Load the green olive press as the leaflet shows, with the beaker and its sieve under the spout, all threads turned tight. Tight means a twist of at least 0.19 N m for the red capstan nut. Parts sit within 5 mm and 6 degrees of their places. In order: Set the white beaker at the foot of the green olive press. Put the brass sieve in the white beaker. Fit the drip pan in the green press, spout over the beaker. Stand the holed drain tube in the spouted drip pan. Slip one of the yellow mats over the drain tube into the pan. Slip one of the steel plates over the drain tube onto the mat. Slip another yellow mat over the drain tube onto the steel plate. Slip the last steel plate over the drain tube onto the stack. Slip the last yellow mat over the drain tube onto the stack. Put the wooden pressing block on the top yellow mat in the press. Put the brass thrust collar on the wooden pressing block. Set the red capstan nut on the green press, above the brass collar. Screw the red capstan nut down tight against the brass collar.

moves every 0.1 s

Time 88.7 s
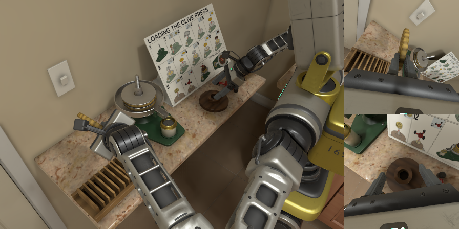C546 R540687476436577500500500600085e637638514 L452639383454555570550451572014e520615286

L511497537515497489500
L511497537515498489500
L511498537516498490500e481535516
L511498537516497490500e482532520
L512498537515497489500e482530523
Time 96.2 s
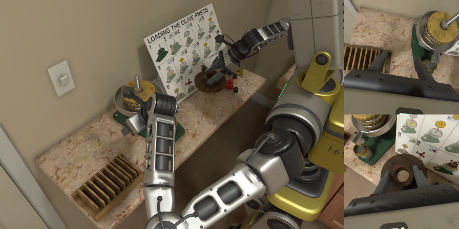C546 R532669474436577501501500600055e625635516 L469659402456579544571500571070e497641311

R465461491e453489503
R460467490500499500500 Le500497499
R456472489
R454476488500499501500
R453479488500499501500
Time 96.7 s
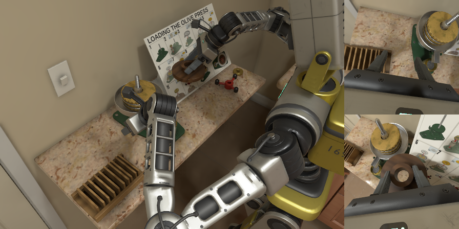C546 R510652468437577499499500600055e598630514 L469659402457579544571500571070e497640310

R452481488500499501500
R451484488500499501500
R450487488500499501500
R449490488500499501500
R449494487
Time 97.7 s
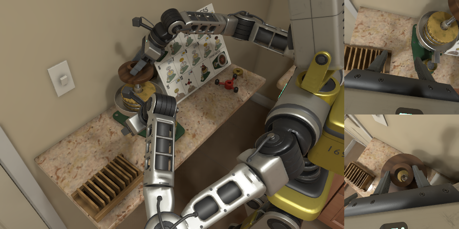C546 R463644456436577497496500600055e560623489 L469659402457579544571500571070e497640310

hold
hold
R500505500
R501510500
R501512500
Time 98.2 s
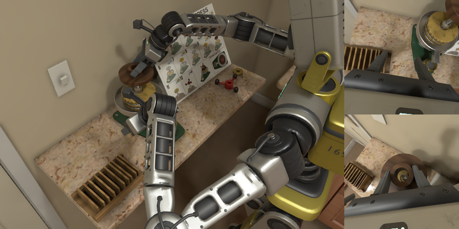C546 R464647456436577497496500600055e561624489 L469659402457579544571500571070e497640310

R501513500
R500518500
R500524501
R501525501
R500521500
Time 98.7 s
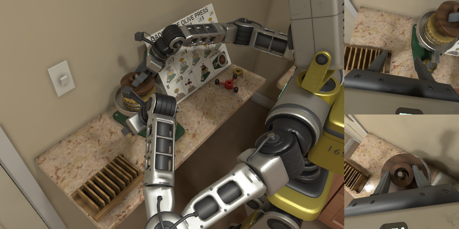C546 R464657456436577497496500600055e562630490 L469659402457579544571500571070e497640310

R500516499
R500512500
R501507501501500500500
hold
hold
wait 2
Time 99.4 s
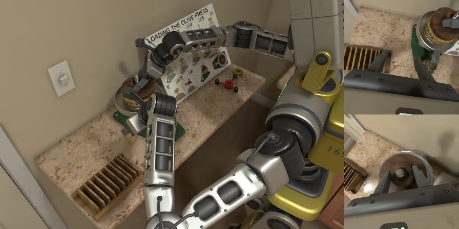C546 R464662456436577497495500600055e562632491 L469659402457579544571500571070e497640310

R500500500500500500517
hold
hold
hold
R502498500
R510487500
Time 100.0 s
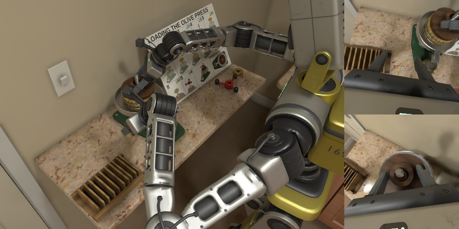C546 R464662456436577497496500600072e562632491 L469659402457579544571500571070e497640310

R519476502
R530475507500504500500
R538482513500508500500
R541495521500513500500
R542509527500516499500
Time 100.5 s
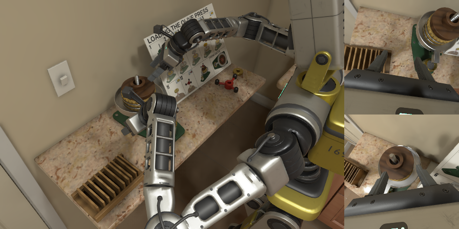C546 R481652462435576505507500600072e572629501 L469659402457579544571500571070e497640310

R542518529500518499500
R542519530500519500504
R542519530500519500500e532507517
R542519529500518499500e530503514
R542519529500518499500
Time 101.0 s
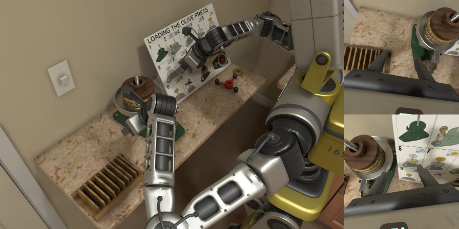C546 R503662478441576526540500592076e589632511 L469659402457579544571500571070e497640310

R542518529500518500500
R543518529500518500500
R543518529501519499500
R542518528501519499500
R542518528500518500500
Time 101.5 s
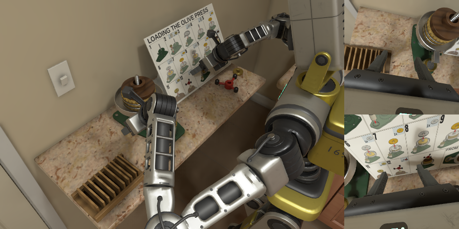C546 R526671494453576545569499573076e607637515 L469659402457579544571500571070e496640310

R543518528500518500500
R543518528500518500500
R543518528500518500500e535497499
R543518527500518500500
R543517527500518500500
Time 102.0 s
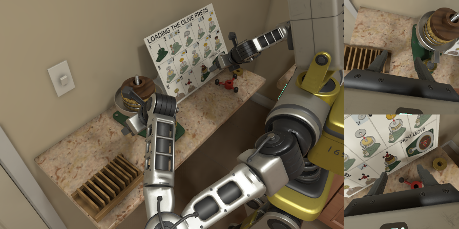C546 R550681509470576558589500546076e627637516 L469659402457579544571500571070e496640310

R543518526500518499500
R541519526500519499500
R539519525501518500500
R534516520501515500500
R526512515500511500500
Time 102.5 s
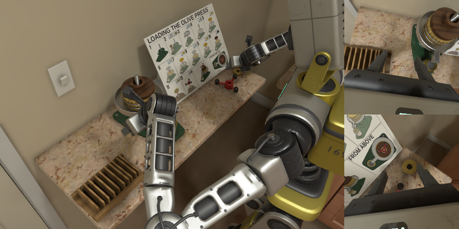C546 R571691523491575565599500515076e642635513 L469659402457579544571500571070e496640310

R513507508500506500500
R504503502
hold
hold
R499509505
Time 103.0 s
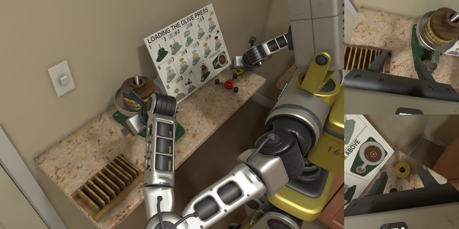C546 R575693525494575566600500509076e644634512 L469659402457579544571500571070e496640310

R498518510499501500500
R499520511
R499516509500500500500
R500509505
hold
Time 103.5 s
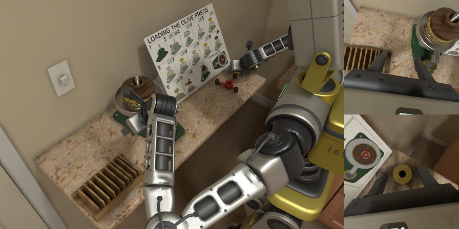C546 R574701529495576565600500508076e643636512 L469659402457579544571500571070e496640310

hold
R500499500500500500460
R500499500500500500460
R500499500500500500460
R500500500500500500460
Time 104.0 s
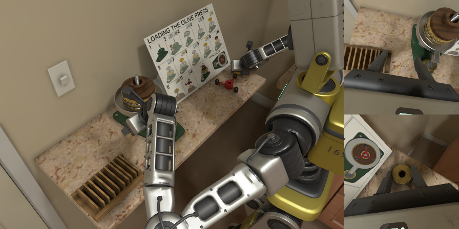C546 R574701529495576565600500509046e643636512 L469659402457579544571500571070e496640310

R500500500500500500490
R500500500500500500490
R500500500500500500490
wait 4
R499484500
R498467499500499500500
R495455496500498500500
R490450493500496500500
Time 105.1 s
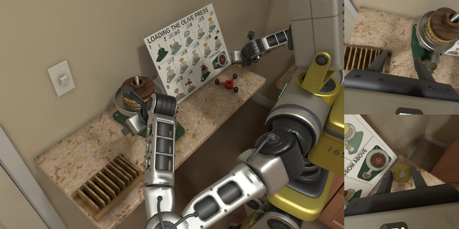C546 R573686528493576565599500511046e645633512 L469659402457579544571500571070e496640310

R483450489500493500500
R476455485500490500500e485493506
R468463480501487500500e474497508
R461470476501484500500e467499509
R457479473500482500500
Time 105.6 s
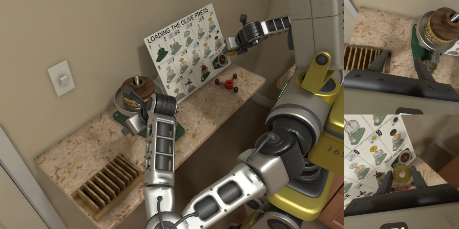C546 R556666518478576562594499534046e635631515 L469659402457579544571500571070e497640310

R456485473500482500500
R456488472500482500500
R456488472500482501500
R456488471500481501500
R456488471500481500500e464495498
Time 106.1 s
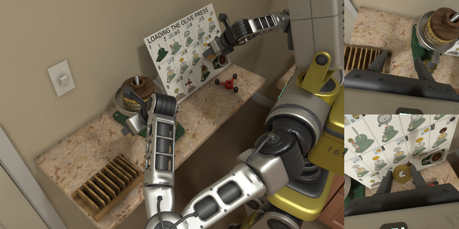C546 R533659502459576550577499564046e614632517 L469659402456579544571500571070e496640310

R456488471500482500500
R456488471500482501500
R456488471500481501500
R456488472500481500500
R457488472500482500500
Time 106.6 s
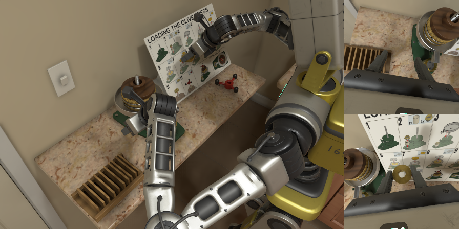C546 R508653486444576533550499586046e595629513 L469659402457579544571500571070e497640310

R457488471500482501500
R456489470500481501500
R455489470499481500500
R455491470499482500500
R455493470500483501500
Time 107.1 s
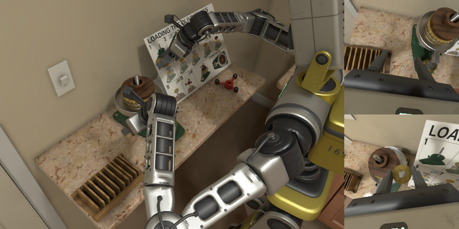C546 R484648469436576512518500598046e577627504 L469659402456579544571500571070e497640310

R455495470500484501500
R456497471500485501500
R462500475500488501500
R471502481500492501500
R485502490500496500500
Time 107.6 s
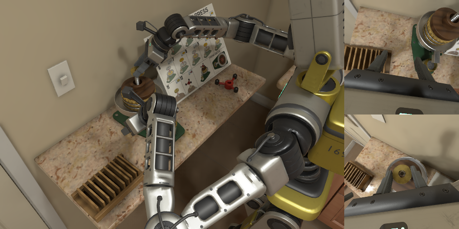C546 R465647456435576497496500600046e562626491 L469659402457579544571500571070e497640310

hold
hold
hold
R500500501
hold
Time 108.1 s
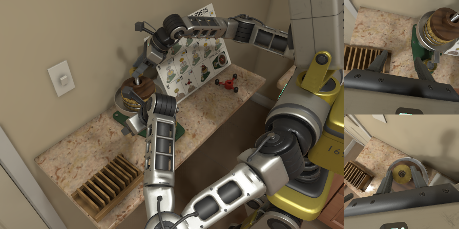C546 R464647456435576497496500600046e561626490 L469659402457579544571500571070e497640310

R500502500
R500507500500499501500
R500510500
R500510501
R500510500
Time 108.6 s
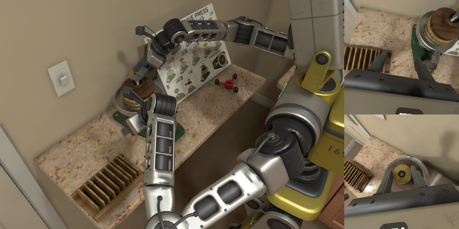C546 R464651456434575497495500600046e562628491 L469659402457579544571500571070e497640310

R500511500
R500511500
R501511500
R501508500
hold
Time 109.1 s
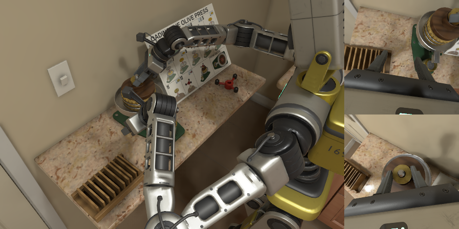C546 R464657456434575497495500600046e562632491 L469659402457579544571500571070e497640310

R500500500
hold
hold
R500500500500500500518
hold
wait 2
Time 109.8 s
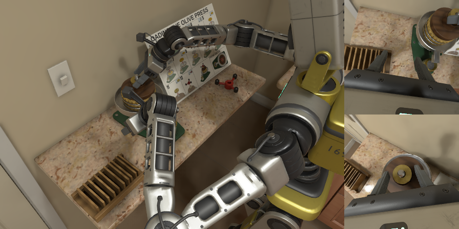C546 R464657456434575497495500600064e562632491 L469659402457579544571500571070e497640310

R505493500
R514481501
R526478505499501500500e515487517
R538487511499501499500e524492524
R545500517500502498500
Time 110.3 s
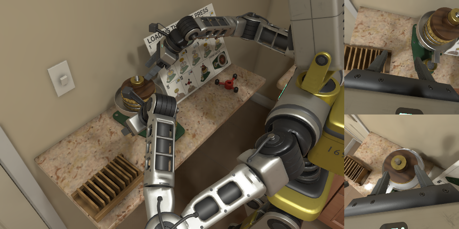C546 R477650459435576497496500600064e569628498 L469659402457579544571500571070e497640310

R546510520500502497500
R546517521500502497500
R546520521500502497500
R546520521499502497486
R546519521499502497500
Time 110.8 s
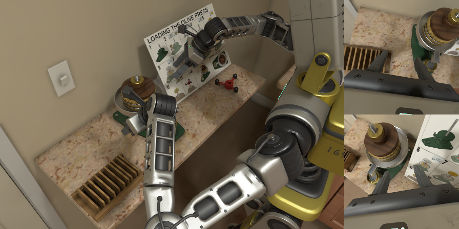C546 R502659471438579500500501600050e590633511 L469659402457579544571500571070e496640310

R546519521500502497500
R546519522500502497500
R545519522500502497500
R545519521500502497500
R545519521
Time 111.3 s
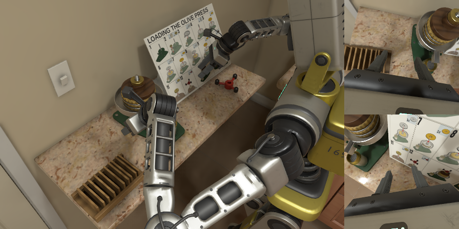C546 R524668482441581502504500600050e618635517 L469659402457579544571500571070e496640310

R546519521500502498500
R546519521500502497500
R545519521500502497500
R544520521500502497500
R544520521499502497500
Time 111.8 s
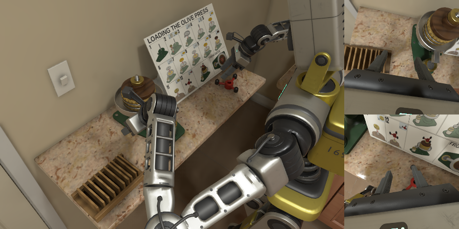C546 R552679495445584504508500600050e649630511 L469659402457579544571500571070e496640310

R540519519500502498500
R532516515500502499500
R521511510500501499500
R509505505
hold
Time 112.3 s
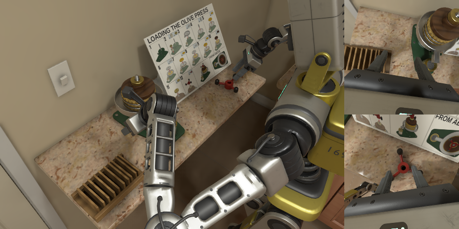C546 R564685501447585505510500600050e663622503 L469659402457579544571500571070e496640310

hold
R500500500
R497506501
R493517502
R490524502500500499500
R489525502
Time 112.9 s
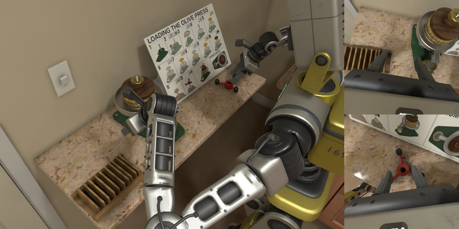C546 R562690501447585505510500600050e659625505 L469659402457579544571500571070e496640310

R490522502
R493518502
R496512501
R498505500
hold
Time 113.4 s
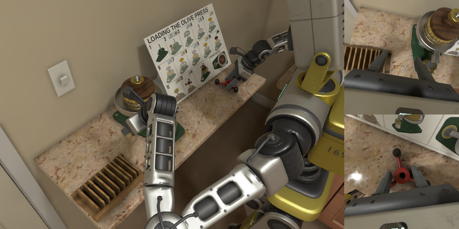C546 R558700502448585505509500600050e654629508 L469659402457579544571500571070e496640310

hold
R500500500500499500460
R500500500500499500460
R500499500500500500460
R500499500500500500490
R500499500500500500490
R500499500500500500490
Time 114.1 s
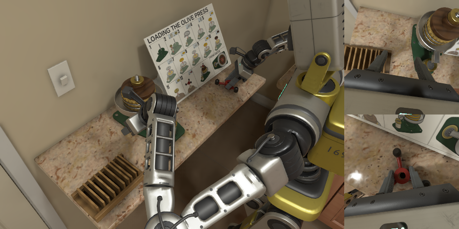C546 R558700502448585505509500600038e654629508 L469659402457579544571500571070e496640310

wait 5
R500499499
hold
hold
hold
R500483500
R499466499
R496454498
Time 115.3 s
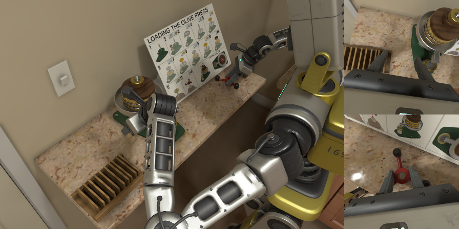C546 R557693502448585505509500600038e655627508 L469659402457579544571500571070e496640310

R491449495500501500500
R484450492
R476454489500501501500e474505514
R468460486500502501500e460505518
R463466483500502500500
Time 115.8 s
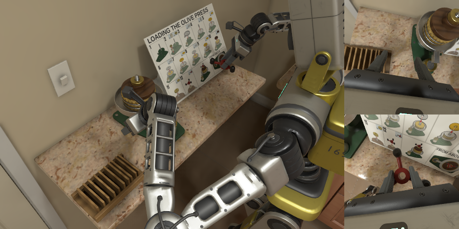C546 R549669497448585506511500599038e645628512 L469659402456579544571500571070e497640310

R458474481500502500500
R455479480500502500500
R454481479500503501500
R454482478500503501500e437496499
R454483478500502500500e440491494
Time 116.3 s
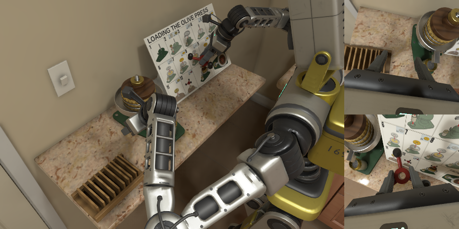C546 R523656485448585508516500599038e611630517 L469659402456579544571500571070e496640310

R454483478500502500500
R454483478500502501500
R454485478500502501500
R453487478500502501500
R453488478501502501500
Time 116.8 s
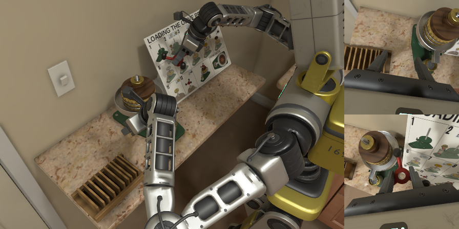C546 R500648474449585510520500598038e581624507 L469659402456579544571500571070e497640310

R453491478500502501500
R452493478500502501500
R452496478
R453498478500501500500
R460500481
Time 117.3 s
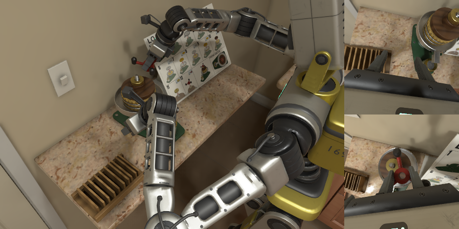C546 R472645461450586512523500597038e560619488 L469659402456579544571500571070e497640310

R469501486500501501500
R483501493
R495500499
hold
hold
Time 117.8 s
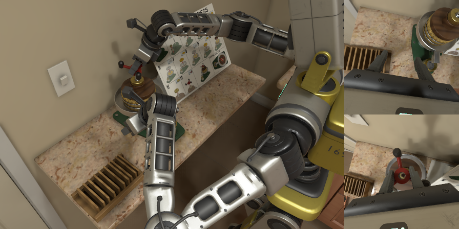C546 R464646457449585513524500597038e554618480 L469659402457579544571500571070e497640310

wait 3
R500500500
R500500500
hold
hold
R500500500
R500502500
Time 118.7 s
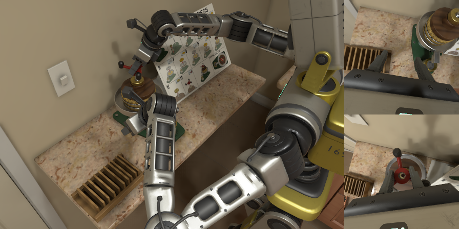C546 R463646457449585513524500597038e554619480 L469659402457579544571500571070e497640310

R500504499
R500504499
R500504500500499500500
R501504500
R501504500
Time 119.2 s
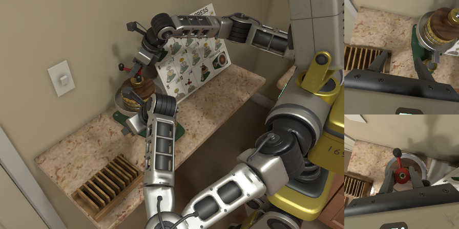C546 R463648457449585512523500597038e555620480 L469659402457579544571500571070e497640310

R500504500
R500504500
hold
R500500500500500500500
hold
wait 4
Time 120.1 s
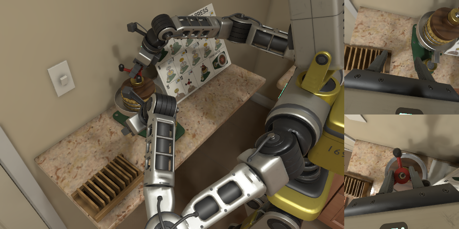C546 R463649457449585512523500597038e555620480 L469659402457579544571500571070e497640310

R501500500500505500500
R501500501500510500500
R501500501500514500500
R501500501500516500500
R501500501500516500500
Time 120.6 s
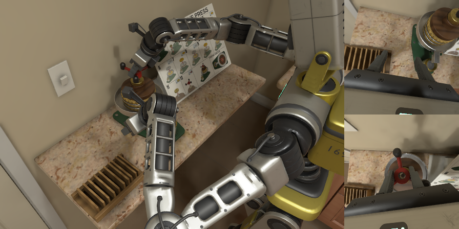C546 R464649457453585523544500590038e553619477 L469659402457579544571500571070e497640310

R501500501500516500500
R502500501500516500500
R502500501500516500500
R502500501500513500500
R501501501500510500510
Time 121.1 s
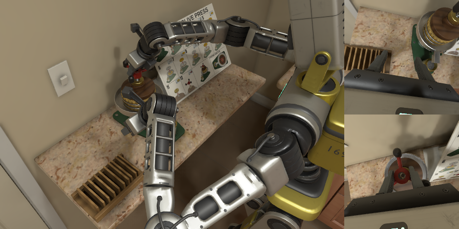C546 R464649458460585535567500574038e550617470 L469659402457579544571500571070e497640310

hold
hold
R500500500500500500500
R501497499
R503484496500499500500
